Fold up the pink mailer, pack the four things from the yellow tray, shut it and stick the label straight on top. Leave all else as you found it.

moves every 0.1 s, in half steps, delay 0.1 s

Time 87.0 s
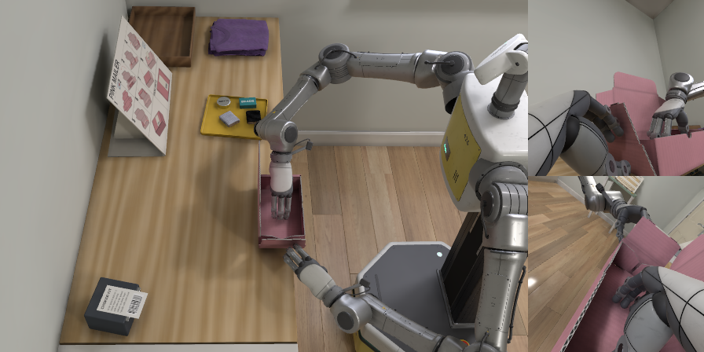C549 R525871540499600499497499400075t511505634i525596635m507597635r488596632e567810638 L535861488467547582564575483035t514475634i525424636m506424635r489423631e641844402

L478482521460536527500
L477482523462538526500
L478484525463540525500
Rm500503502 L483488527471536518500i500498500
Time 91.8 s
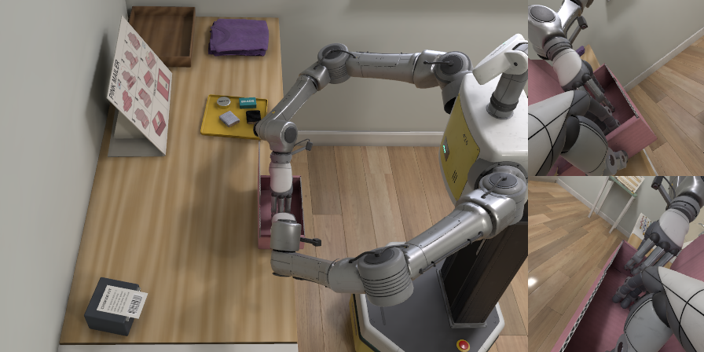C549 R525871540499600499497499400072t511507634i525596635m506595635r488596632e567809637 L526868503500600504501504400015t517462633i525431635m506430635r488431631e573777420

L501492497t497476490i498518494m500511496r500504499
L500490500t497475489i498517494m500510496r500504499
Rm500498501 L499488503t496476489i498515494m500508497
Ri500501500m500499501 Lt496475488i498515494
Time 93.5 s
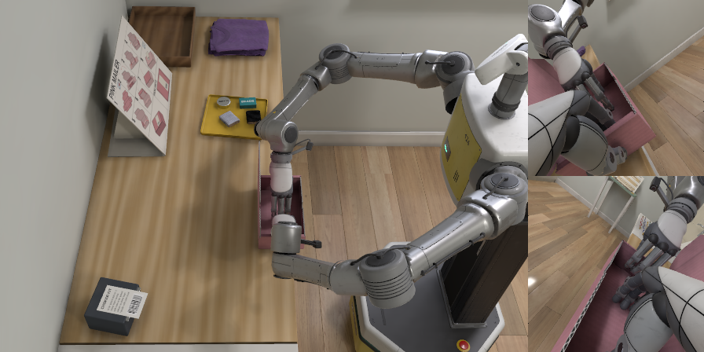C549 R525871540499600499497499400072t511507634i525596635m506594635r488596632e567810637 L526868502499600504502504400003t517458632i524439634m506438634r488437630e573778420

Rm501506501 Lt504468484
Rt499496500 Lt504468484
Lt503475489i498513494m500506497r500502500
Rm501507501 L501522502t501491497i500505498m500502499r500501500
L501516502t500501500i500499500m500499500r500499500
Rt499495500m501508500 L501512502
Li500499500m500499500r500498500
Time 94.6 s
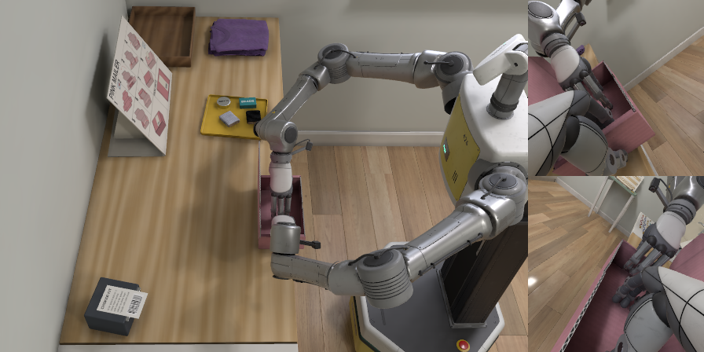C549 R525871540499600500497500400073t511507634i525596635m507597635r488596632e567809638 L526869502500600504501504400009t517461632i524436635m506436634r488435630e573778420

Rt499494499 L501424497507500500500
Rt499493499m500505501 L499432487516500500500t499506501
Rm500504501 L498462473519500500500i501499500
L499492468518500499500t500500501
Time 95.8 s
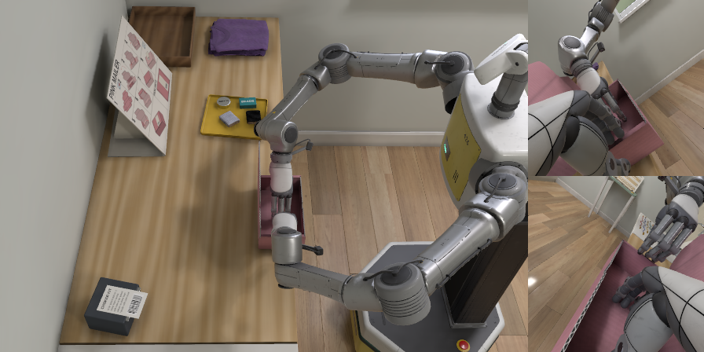C549 R525871540499600499497499400075t511505634i525596635m506597635r488596632e567810637 L526857498499598519501519402029t515472634i525427635m506428632r488426631e581779411

Rt500504500i500497500m500499500
Rt500510500i500494500m500497500 Lm500497505
Rt500509500i500496500 L502518499i499499501m500497506
Rt500507500i500498500 L501486502492496498500m500496506
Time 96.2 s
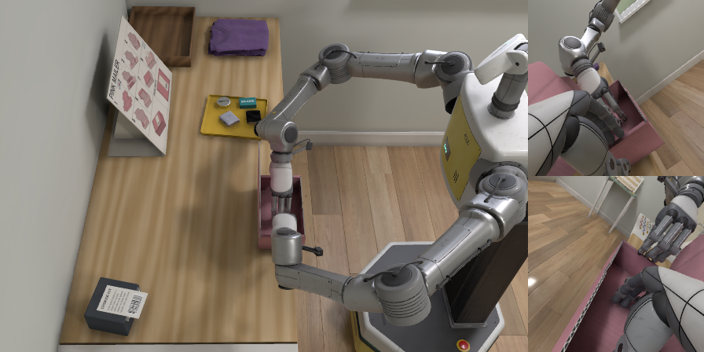C549 R525871540499600499497499400074t511505634i525594635m506598635r488596632e567810637 L526857498499598519501519402029t515472634i525427635m507428632r488426631e581780411

Rt500506500i500499500 L499458503490490495500m500495506
Rt500505501i500500501m500498501 L498456492505478490500i500501500m500498501
Rt500504501i500501501 L498472478522468486500m500502498
Ri500501500 L500492465531464486500m500503497
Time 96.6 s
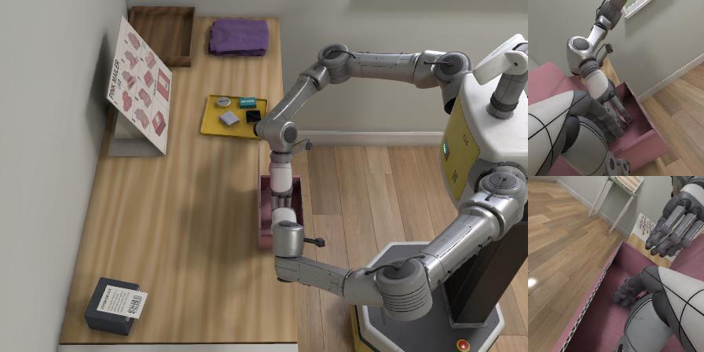C549 R525872541500600499497499400074t511506633i525594635m506598635r488596632e567810638 L525851498501598518510518402032t515472634i524426636m507424639r488426631e582774410

Rt500502500 L500500465533464485500
Rt500503500m500498500 L499502468533462485500
L498500471533462485500
Rt500503500 L497500469532462483500
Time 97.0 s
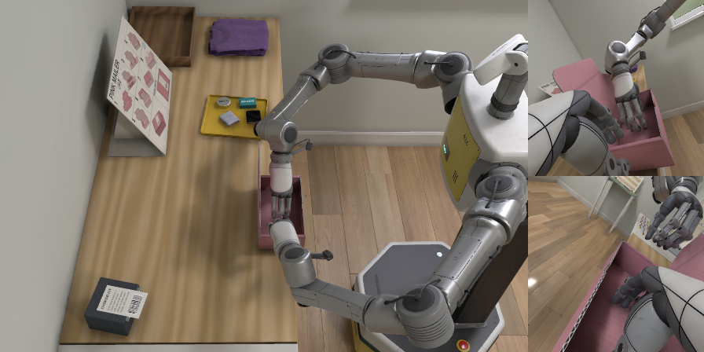C549 R525871540500600499497499400074t511505634i525593635m506597635r488596632e567810638 L525850492504591541539537416030t515472634i524426636m507427636r488426631e594784399

L494500471531464479500
L492502475529466475500
Rt500502500 L488502477528466473500
Ri500502500 L486500478528468469500
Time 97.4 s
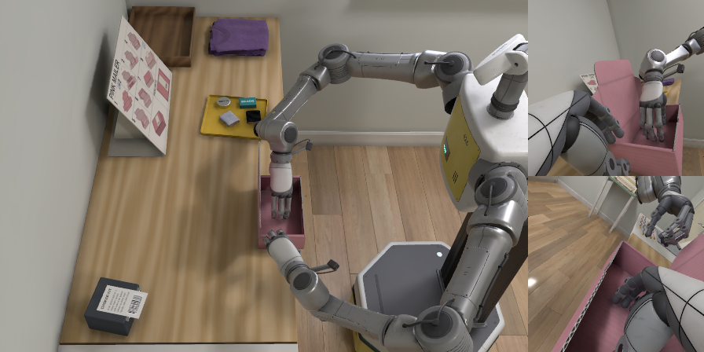C549 R525872540500600499497499400074t511505633i525594635m506597635r488596632e567810638 L524849486504578562565545439030t515472634i524426636m507427636r488426631e604794393

L486500478527470467500
L483498480525472468500
L481498481525472468500
L480498486525472468500
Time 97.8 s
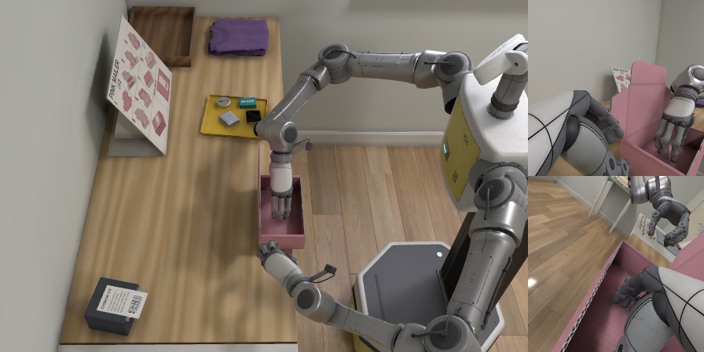C549 R525872540500600499497499400074t511505633i525594635m506597635r488596632e567810638 L521848481505563577586536465030t515472634i524426636m507427636r488426631e610799391

L476496491525474468500
L473496498522478470500
L470498504518482472500
L464498515518486472500
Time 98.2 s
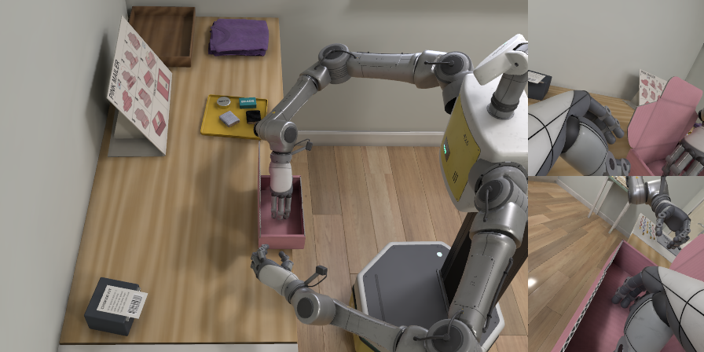C549 R525872540500600499497499400074t511505633i525594635m506597635r488596632e567810638 L515847479502546589598518488030t515472634i524426636m507427636r488426631e611802391

L466496525519486474500
L489498547513488483500
L519500561505488492500
L544500553501480497500
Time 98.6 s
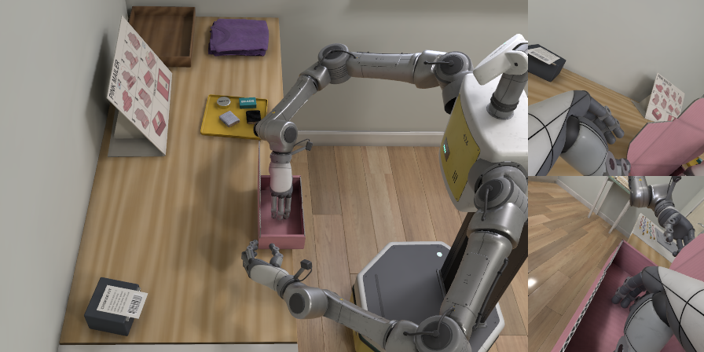C549 R525872540500600499497499400074t511505633i525594635m506597635r488596632e567810638 L509846485501534594600501499030t515472634i524426636m507427636r488426631e607806395

L559500535500472500500
L558500530499466503500
L553498540499464503500i501501499
L542498549501462502500
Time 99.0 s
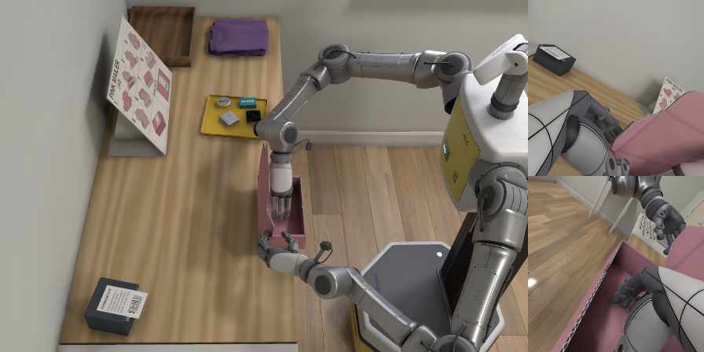C549 R525872540500600499497499400074t511505633i525594635m507597635r488596632e567810638 L519846494483534592598500518031t515472634i524425636m507425636r488426631e623834400

L529498555501462502500i501503499e538624613
L517498558501462502500i500504499e521604623
L507498561501464502500i500506499
L499498559501464502500
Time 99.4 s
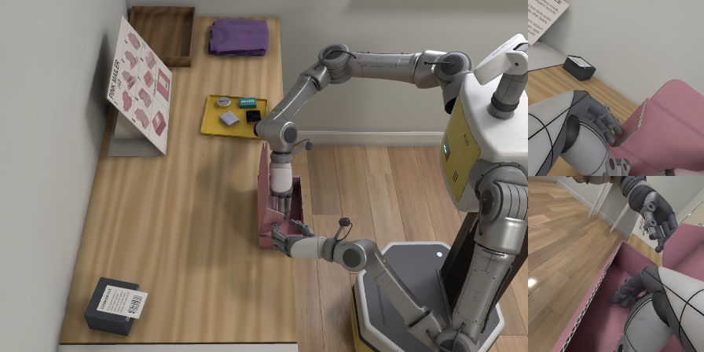C549 R525872540500600499498499400074t511505633i525594635m507597635r488596632e567810638 L525846503457534584589500546032t515472634i525423636m507426636r488426631e633861422

L489498556500464500500i499505499
L480500552500462500500e483542634
L473500547498462501500e474526623
L462498542498464501500e453506592
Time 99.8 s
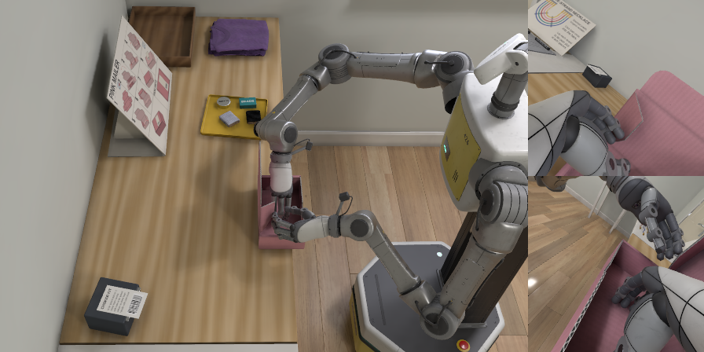C549 R525872540500600499498499400074t511505633i525594635m507597635r488596632e567810637 L522846513436534568573499569029t515472634i525429634m507426636r488426631e633874451

L455498534500470500500i500499501e436490556
L469498521499482503500e452488525
L494498509498494501500i500498501e479494504
L530496503492502498500i501497501e497496480
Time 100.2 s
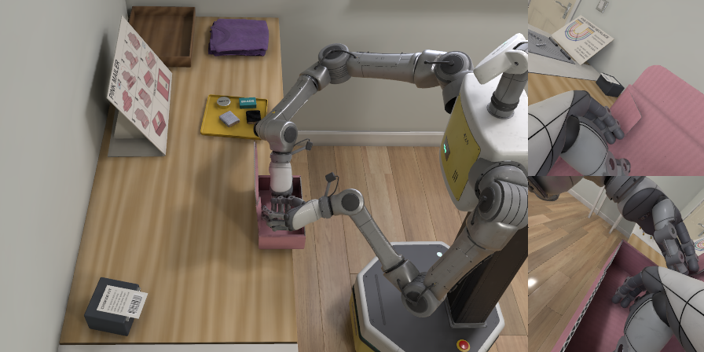C549 R525872540500600499498499400074t511505633i525594635m507598635r488596632e567810637 L514846519422534552556500583028t515472634i524429635m507426636r488426631e623874465

L556498503484504496500e510500475
L553500503476504496500i501497501e509500480
R502512503 L537500503471504494500i500498500e497496488
R502488503 L527498502471504494500i500499500e488494491
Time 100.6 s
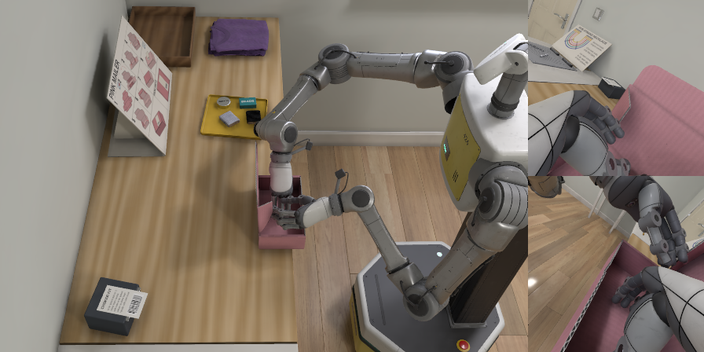C549 R525872540499600499498499400074t511505633i525594635m507598635r488596632e567810637 L522846519423541549557507582030t515472634i525427636m507426636r488426631e625874461

R502464503 L525498503471504494500e488496496
R503462501t500499500i500501500 L525498503471504494500i500501500e497500507
R504480500 L526498501474502495500
Rm500501500 L517498501484502496500
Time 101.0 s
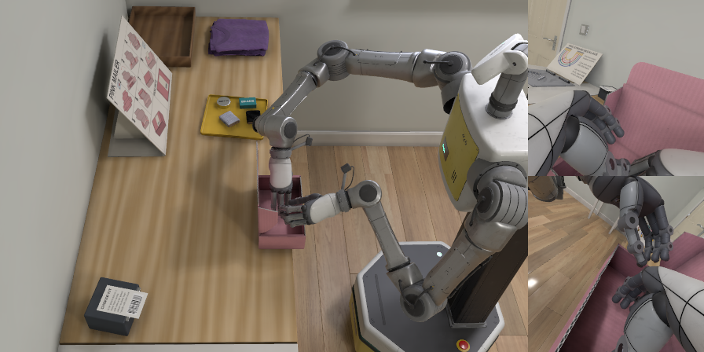C549 R525867541500600499497499400073t511507633i525596635m506596635r488596632e567807639 L528847520427555540559523577030t515472634i525426636m507426636r488426631e623874460

hold
L502500499500500500500
L502500499
hold
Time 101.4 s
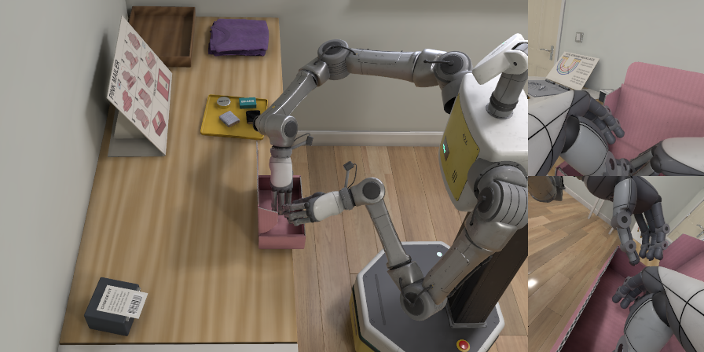C549 R525866541500600499497499400074t511506633i525596635m506596635r488596632e567807639 L530847520428559537560527575030t515472634i525427636m507426636r488426631e623873461

L499498498503500501500
R503496498 L491498496514498503500
R504496495 L491498496516498504500
L506500499500500500500
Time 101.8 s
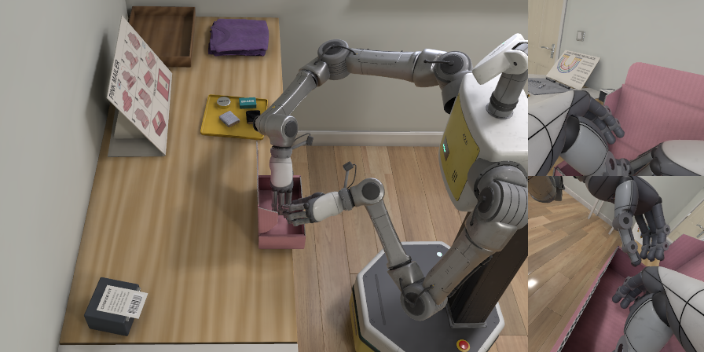C549 R526866541500600499497499400074t511506633i525596635m506596635r488596632e567806639 L529846520427556539560525576030t515472634i525427636m507426636r488426631e624874461

L516498500485502498500
L512498500487502498500
hold
hold
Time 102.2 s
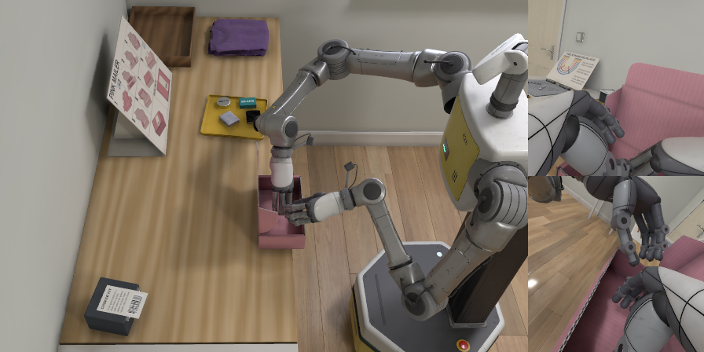C549 R526866541500600499498499400074t511506633i525596635m506596635r488596632e566806639 L530847519428558537560527575030t515472634i525427636m507426636r488426631e624874461

hold
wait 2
L505498497
R503496498
L503498498
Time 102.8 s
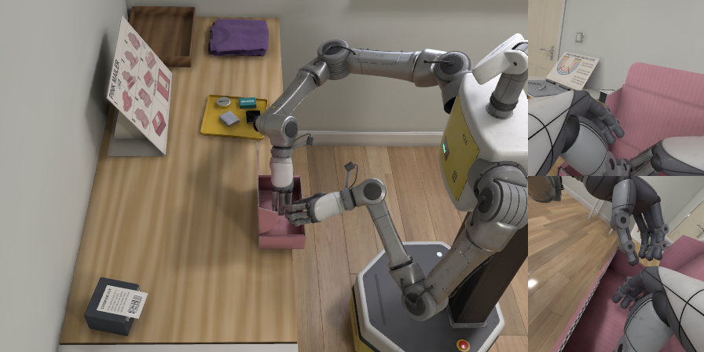C549 R526866541500600499497499400074t511506633i525596635m506596635r488596632e567806639 L530847519428558537560527575030t515472634i525427636m507426636r488426631e624874461

hold
hold
R502458511484502500500t501505500i500496500m500496500r500497500 L502498499
R500418523468502501500t501508500i500493500m500493500r500494500 L502498499497502499500
R500414538462504500500t502511501i500490500m500490500r500491500 L500500500490510495500e484490477
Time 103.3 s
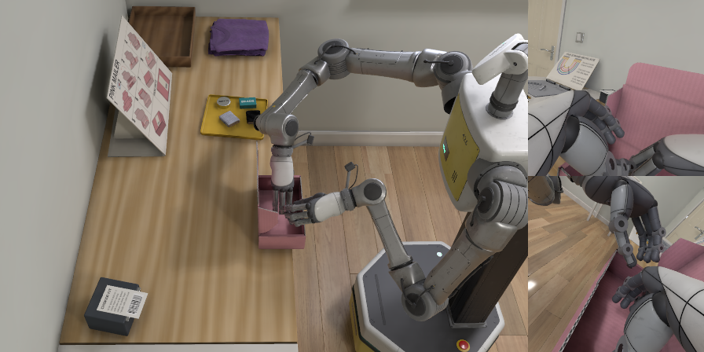C549 R526862541500600494497494400073t511506633i525595635m506596635r488596632e568806641 L530847519428558537560527575030t515472634i525427636m507426636r488426631e624874461

R500428542463508497500t502511501i500489500m500489500r500489500 L497506499483520492500
R498442546464510494500t502510500i500489500m500489500r500489500 L495508499479526489500
R499450548465512493500t500503500i500498500m500499500r500494500 L495506499479528489500
R498454550464514491500t501515497i499491499m500496499r500496500 L496506500481528488500
